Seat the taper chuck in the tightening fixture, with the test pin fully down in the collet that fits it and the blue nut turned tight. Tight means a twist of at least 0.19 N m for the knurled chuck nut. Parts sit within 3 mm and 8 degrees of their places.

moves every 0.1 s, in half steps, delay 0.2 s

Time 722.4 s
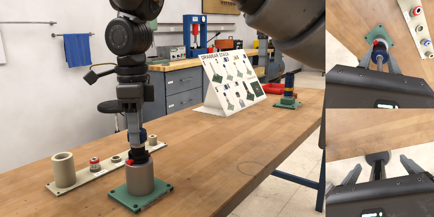C516 R578525440500600500568500573110e630427470 L483556383500600500507500600042e476464326

hold
hold
hold
L500488500
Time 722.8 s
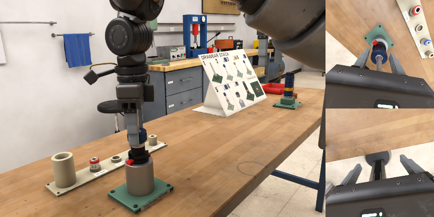C516 R578525440500600500568500573110e630427470 L483556383500600500508500600057e476464326

L500468500
L500438500
L502410500
L508398496500500500512e534444476
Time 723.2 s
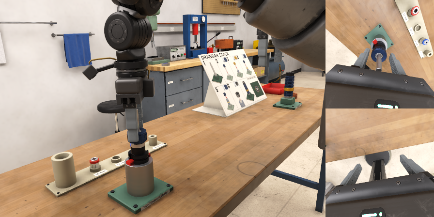C516 R578525440500600500568500573110e630427470 L483552383500600500508500600057e477462326

L518404486e536446472
L540424470500500500540e532458462
L565446451500500498540e527470448
L573468445500500498529
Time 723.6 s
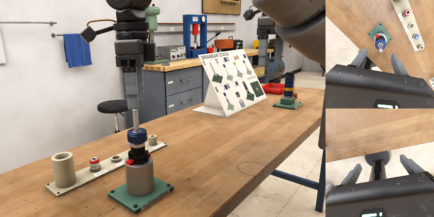C516 R578525440500600500568500573110e630427470 L486532380500600500508500600081e484451319

L562484453
L540492470
L520498488
hold
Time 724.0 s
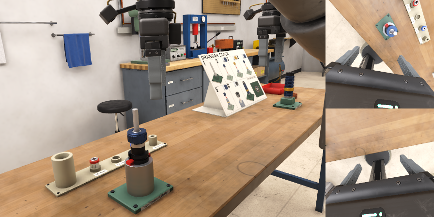C516 R578525440500600500568500573110e630427470 L498527372500600501508499600110e487448311

hold
hold
L500500498
hold
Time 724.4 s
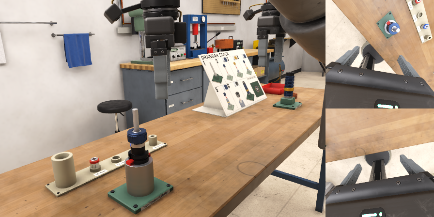C516 R578525440500600500568500573110e630427470 L499527371500600500508500600110e488448310

hold
hold
hold
hold
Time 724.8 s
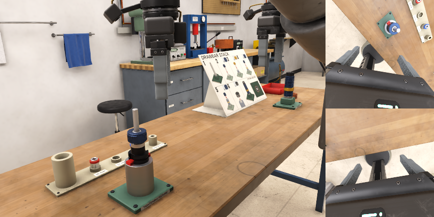C516 R578525440500600500568500573110e630427470 L499527371500600500508500600110e488448309

hold
hold
hold
hold
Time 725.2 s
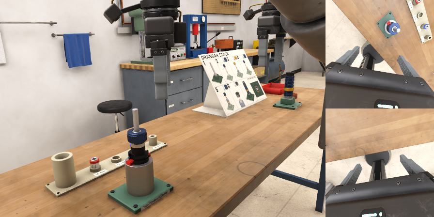C516 R578525440500600500568500573110e630427470 L499527371500600500508500600110e488448309

hold
hold
hold
hold
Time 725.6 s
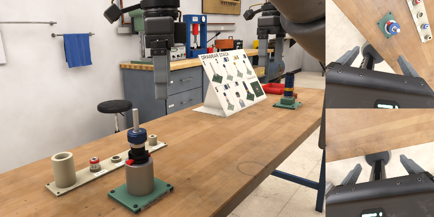C516 R578525440500600500568500573110e630427470 L499527371500600500508500600110e488448309

done
